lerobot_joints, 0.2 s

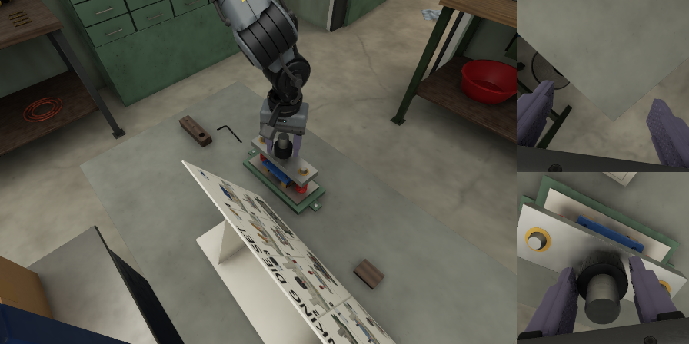R joints -43 98 -13 131 -38 -28 -52, 184 -399 125, 0 0 -100, -15 -99 0, 52. L joints 94 11 -115 98 -58 -3 -106, 452 -9 222, 9 -13 -99, -97 20 -11, 94. Torso joints 584. Base. Camera 643 -398 627, -60 -9 -79, -8 100 -5
{"right_j1.pos": -43.2, "right_j2.pos": 97.7, "right_j3.pos": -13.5, "right_j4.pos": 130.8, "right_j5.pos": -38.1, "right_j6.pos": -28.2, "right_j7.pos": -51.9, "right_grip.pos": 55, "left_j1.pos": 94.5, "left_j2.pos": 11.3, "left_j3.pos": -114.5, "left_j4.pos": 97.5, "left_j5.pos": -57.9, "left_j6.pos": -3.0, "left_j7.pos": -106.4, "left_grip.pos": 100, "t1.pos": 584.0, "forward.pos": 0.0, "left.pos": 0.0, "turn_left.pos": 0.0}

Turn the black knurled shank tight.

{"right_j1.pos": -45.8, "right_j2.pos": 99.1, "right_j3.pos": -11.9, "right_j4.pos": 130.9, "right_j5.pos": -36.6, "right_j6.pos": -28.0, "right_j7.pos": -79.4, "right_grip.pos": 55, "left_j1.pos": 94.4, "left_j2.pos": 11.3, "left_j3.pos": -114.6, "left_j4.pos": 97.5, "left_j5.pos": -57.8, "left_j6.pos": -3.0, "left_j7.pos": -106.5, "left_grip.pos": 100, "t1.pos": 584.2, "forward.pos": 0.0, "left.pos": 0.0, "turn_left.pos": 0.0}
